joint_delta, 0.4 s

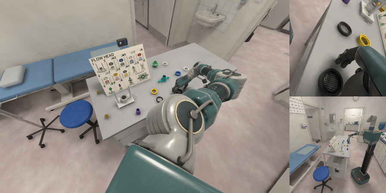R joints 113 126 -132 52 128 -82 -124, 40 -648 875, 0 0 -100, 72 69 0, 75, tips 15 2 125, 24 92 126, 6 92 125, -10 40 66, -21 39 60. Torso joints 799. Base. Head -64 55. Camera 80 -72 1510, 25 -51 -82, -90 -44 0

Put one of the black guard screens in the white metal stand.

R541505490479470491496501t500500500i500500500m500500501r500500500l500500500 B500500500 E501500
